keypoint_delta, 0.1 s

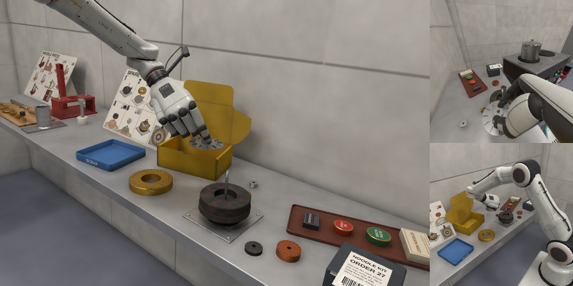R -10 295 828, 54 83 16, 27 0 -96, 9, tips 22 46 175, 23 88 177, 9 64 89, -14 61 80, -31 59 72. Camera 1285, 3 36 93, 100 -7 0

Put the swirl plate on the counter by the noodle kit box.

R487542528504500489498500506t502518494i502479493m500500500r500500500l501500500
